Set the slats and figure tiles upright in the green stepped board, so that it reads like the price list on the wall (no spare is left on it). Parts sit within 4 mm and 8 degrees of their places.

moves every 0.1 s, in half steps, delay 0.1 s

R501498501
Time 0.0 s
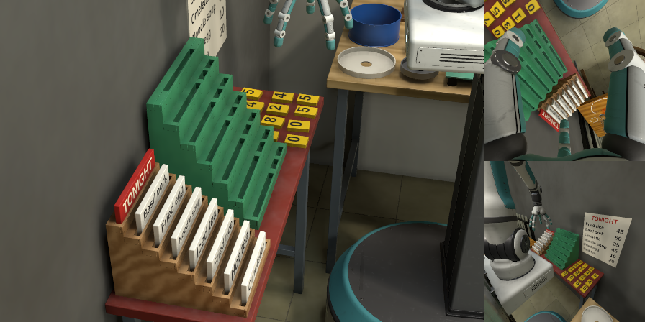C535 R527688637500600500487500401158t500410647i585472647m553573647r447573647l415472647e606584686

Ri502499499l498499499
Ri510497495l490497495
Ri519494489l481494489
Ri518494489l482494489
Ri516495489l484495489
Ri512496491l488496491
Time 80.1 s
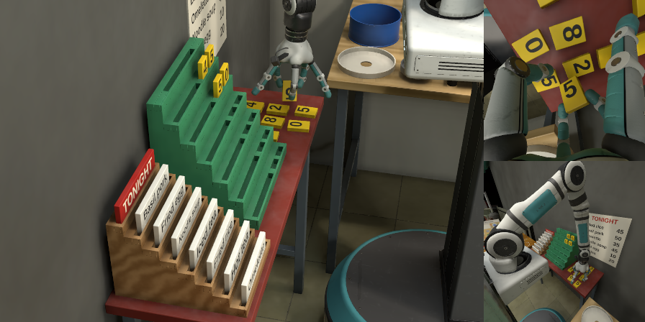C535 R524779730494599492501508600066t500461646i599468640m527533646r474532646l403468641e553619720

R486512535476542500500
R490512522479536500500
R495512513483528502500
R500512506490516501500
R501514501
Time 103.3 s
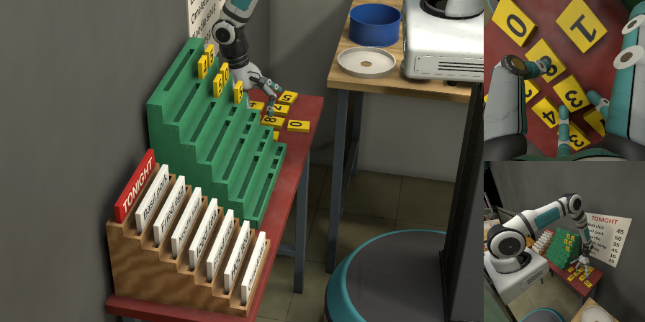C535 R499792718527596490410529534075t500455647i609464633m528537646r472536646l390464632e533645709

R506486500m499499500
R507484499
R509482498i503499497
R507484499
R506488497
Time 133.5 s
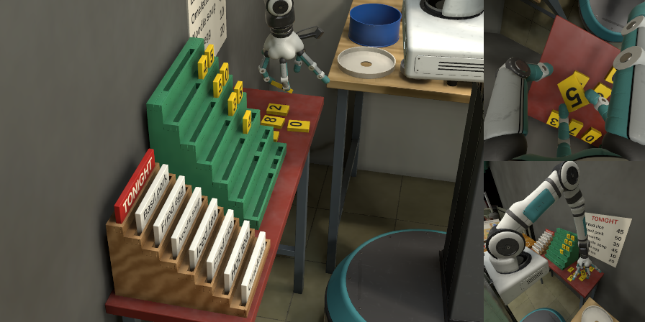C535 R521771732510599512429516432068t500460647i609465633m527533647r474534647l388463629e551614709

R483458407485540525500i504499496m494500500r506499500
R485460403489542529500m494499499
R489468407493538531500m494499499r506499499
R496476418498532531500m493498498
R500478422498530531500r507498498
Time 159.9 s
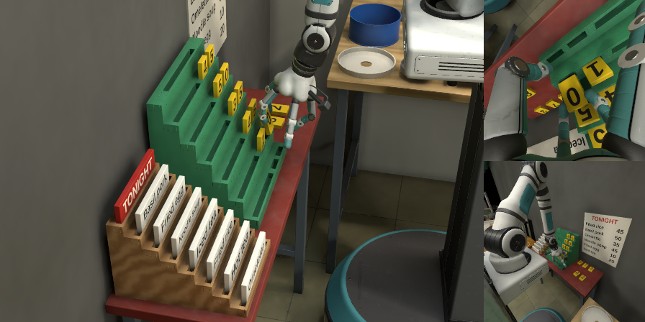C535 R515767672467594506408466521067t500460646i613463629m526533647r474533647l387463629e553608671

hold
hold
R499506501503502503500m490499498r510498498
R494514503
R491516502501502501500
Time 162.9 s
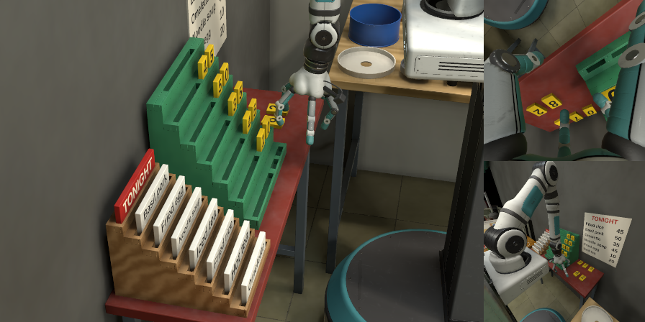C535 R530775686485599502404485522101t500441646i613463629m534548647r466548647l387463629e548612683

R484510584493502471500
R481512590490502471500
R481516593489502470500
R480516594490500471500
R480518594494498473500
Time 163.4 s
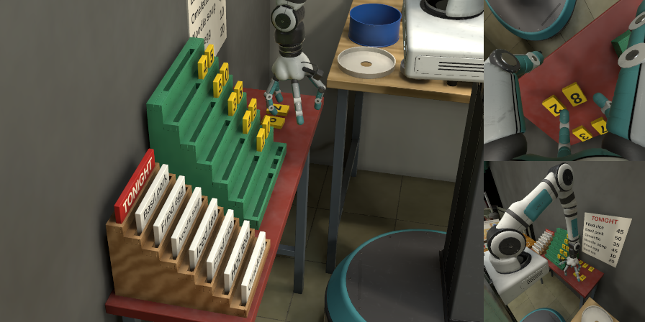C535 R526779710512599494404513523102t500441646i613463629m534548647r466548647l387463629e546618703

R483518588497498473500
R485516570500498476500
R489514550502498479500
R493510528502498485500
R495506513502498490500
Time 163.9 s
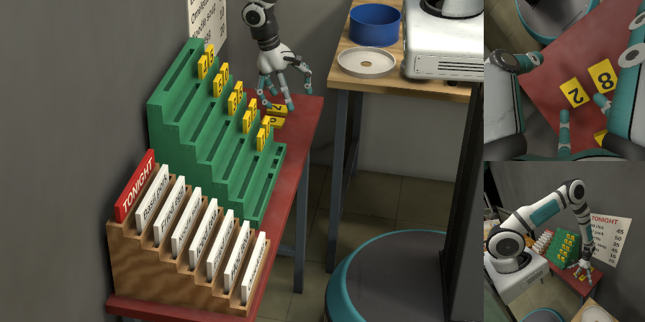C535 R522783729534594492409535521102t500441646i613463629m534548647r466548647l387463629e542631715

R498502504
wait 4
R501500499
hold
hold
R501498499
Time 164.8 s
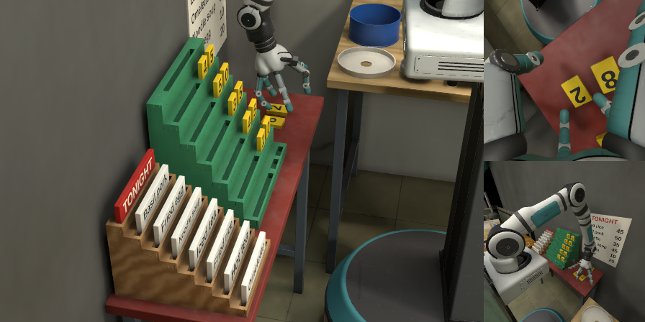C535 R522784729536593492410537521102t500441646i613463629m534548647r466548647l387463629e540634716

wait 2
R499508501t500504500m498497500r502497500
R494518503t500507500m496494500r504494500
R493524501t500510500m494492500r506492500
R496526501t500511500m494491500r507491500
R497520500499500501500t500511500m493490500r507490500
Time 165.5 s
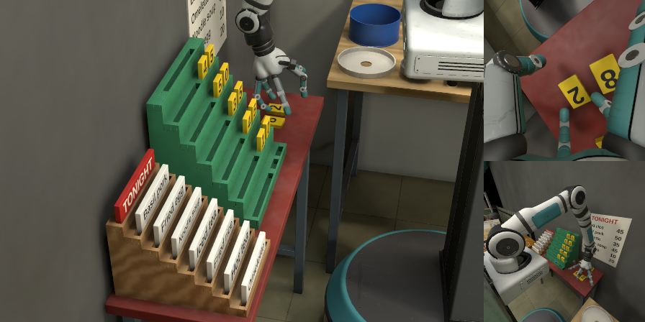C535 R520787729537593492410537521090t500447646i613463629m531543647r469543647l387463629e539638716

R500514500t500501500i499500501m499499500r500499500l501500501
R499508501t500501500m499499500r500499500l502501502
R500504500t500499500i498501502
Rt500502500m499499500r502499500l502501502
R503500500
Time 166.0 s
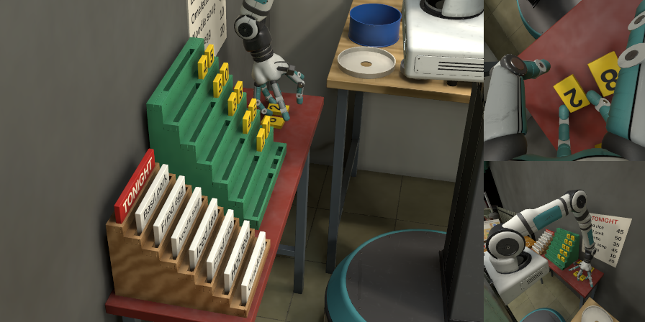C535 R519791729536593492409537520075t500455647i612464630m527537647r472537647l389464630e538641717

Rl502500501
Rl501500501
R503496500
R504492499
R504488499
R506484500
R507484499
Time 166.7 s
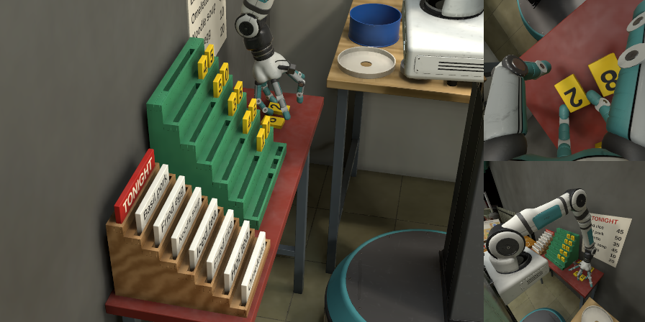C535 R520790729536593492409537520074t500456647i611464631m528537647r473536647l390464632e538640717

R509486498
R507488499
hold
R503496500
hold
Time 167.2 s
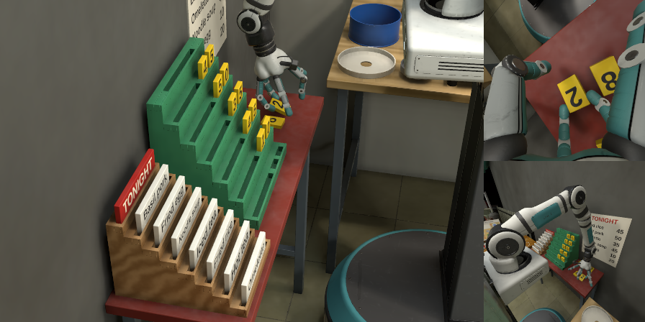C535 R521787729536593492409537520074t500456647i611464631m528537647r473536647l390464632e539637716

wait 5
Rt500501499i499500500m498498499r501499499
R503496500t500503499i498501502m497497499r502497499l503501502
R503492500t500503499i495501504r503497499l504502504
R503486497t500503500i494502505m497497500l506502505
R509474483501502510500r503498500l506502505
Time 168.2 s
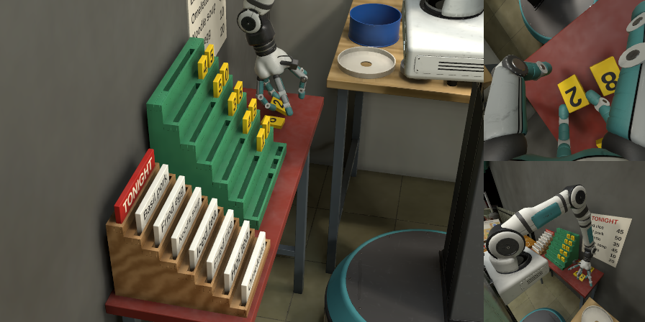C535 R521786729536593492409537520070t500458646i609465632m527535646r473535646l392465634e540636716

R513462464502502520500t500502500i495502504r503498500l503501502
R517460439503502527500i495501503m497498499l501500501
R520466420503502530500i496501503l501500500
R519476407506500530500i497501502l502501501
R519484405508500530500i497501502l501500500
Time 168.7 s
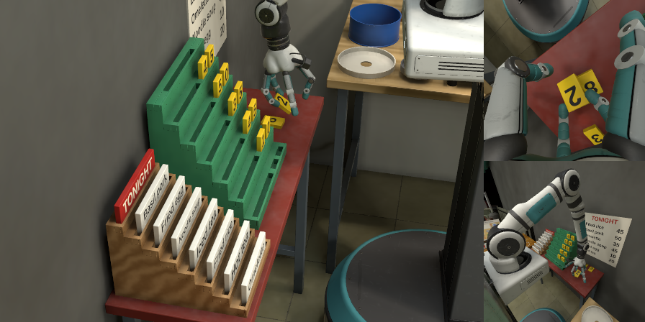C535 R525778714516599494404517523067t500461646i601467639m527533646r474533646l398467638e546618705

R519488405508498530500i498501501l503501502
R519492407508498530500i498501501l504501502
R515494406507498531500
R509496403504498534500
R495498399503498533500
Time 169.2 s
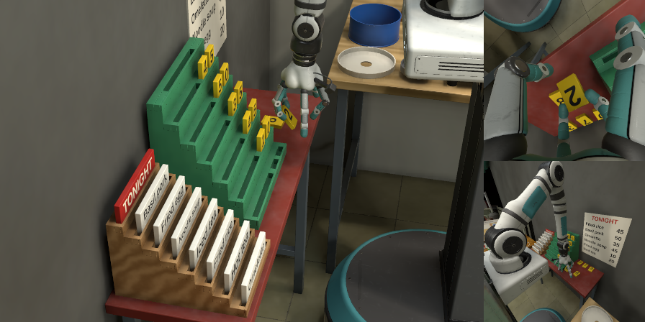C535 R528776691490600502403490521066t500461646i598468640m527532646r474533646l402468640e548613689

R489502402500498530500
R483506407501500528500
R482510411503500527500
R483512424504500526500
R486512440506502522500
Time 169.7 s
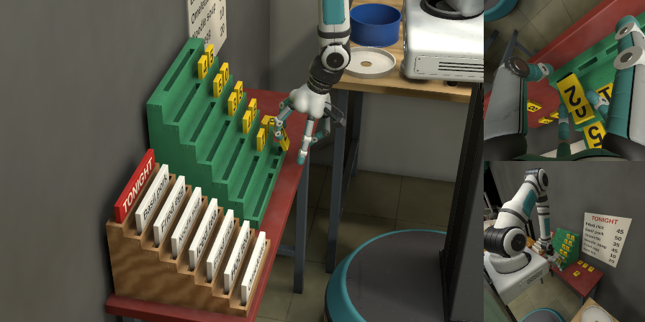C535 R523777666464593505409463520066t500461646i598469641m527532646r474533646l403468640e547617663

R491512463506502516500
R494510481505500512500
R497504494
R500500500
hold
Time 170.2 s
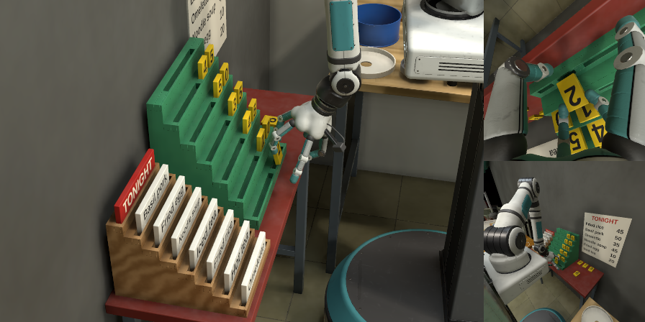C535 R520780656452587510415451519066t500461646i598469641m527532646r474533646l403468640e548623648

hold
R496506501499506499500
R487512501499512496500
R489512502
R494510503
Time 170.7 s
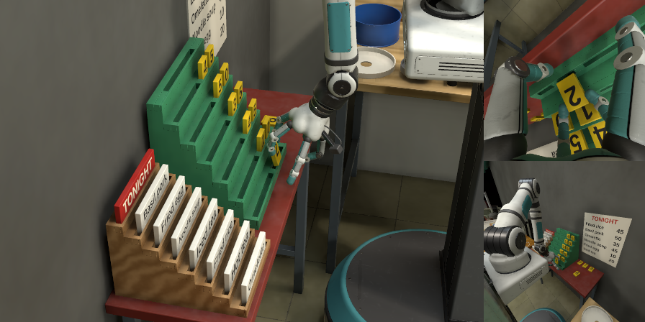C535 R519781656453588512415452522066t500461646i598469641m527532646r474533646l403468640e547625648

R494506503
R491500502
R496500504
R500504503
R510508499
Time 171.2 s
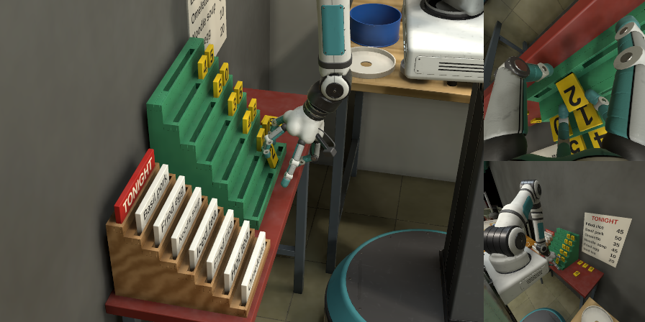C535 R516783657454588512415452523066t500461646i598469641m527532646r474533646l403468640e545626649

R520508495
R521510497
R513510499
R507510502
R504506502r503499499
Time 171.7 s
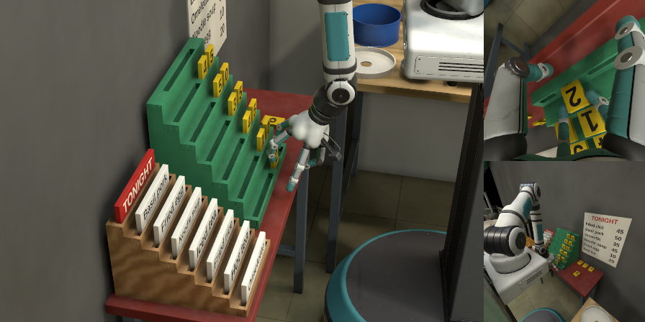C535 R520786656454588512415452523066t500461646i598469641m527532646r474533647l403468640e545629646

R503502500
hold
hold
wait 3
R503498503
hold
